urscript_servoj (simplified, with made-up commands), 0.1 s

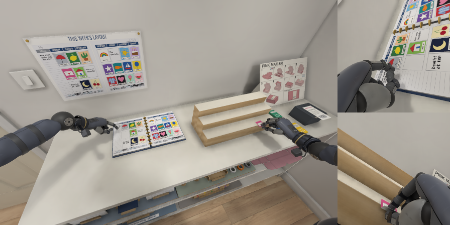R joints 45 83 -89 67 53 46 40, 523 -590 78, 68 20 -70, 70 10 71, 0, tips 15 41 124, 17 53 125, 7 43 73, -10 40 66, -21 39 59. L joints 69 52 -84 82 90 -40 -18, 618 247 49, 3 -2 -100, -74 67 -3, 0, tips 33 -78 94, 28 -110 121, 6 -41 64, -10 -37 59, -22 -38 54. Torso joints 666. Base. Head -9 42. Camera 133 -13 604, 73 -11 -67, -15 -99 0
right: servoj([0.7773, 1.4535, -1.5514, 1.1749, 0.9273, 0.8049, 0.7005])
right: rq_move(255)
right: set_thumb([0.015, 0.041, 0.124])
right: set_index([0.017, 0.053, 0.125])
right: set_middle([0.007, 0.043, 0.073])
right: set_ring([-0.010, 0.040, 0.066])
right: set_little([-0.021, 0.039, 0.059])
left: servoj([1.2017, 0.9010, -1.4612, 1.4305, 1.5645, -0.6997, -0.3091])
left: rq_move(255)
left: set_thumb([0.033, -0.078, 0.094])
left: set_index([0.028, -0.110, 0.121])
left: set_middle([0.006, -0.041, 0.064])
left: set_ring([-0.010, -0.037, 0.059])
left: set_little([-0.022, -0.038, 0.054])
set_torso([0.666])
set_base([0.000, 0.000, 0.0000])
set_head([-0.1553, 0.7345])

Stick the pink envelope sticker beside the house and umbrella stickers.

right: servoj([0.7787, 1.4607, -1.5496, 1.1845, 0.9261, 0.8011, 0.7003])
right: set_thumb([0.016, 0.049, 0.121])
right: set_index([0.018, 0.046, 0.123])
right: set_middle([0.007, 0.043, 0.071])
right: set_ring([-0.010, 0.040, 0.063])
right: set_little([-0.021, 0.039, 0.057])
left: servoj([1.2007, 0.8993, -1.4605, 1.4267, 1.5664, -0.6995, -0.3124])
left: set_thumb([0.032, -0.078, 0.095])
left: set_index([0.028, -0.109, 0.121])
left: set_little([-0.022, -0.038, 0.055])
set_base([0.000, 0.000, -0.0007])
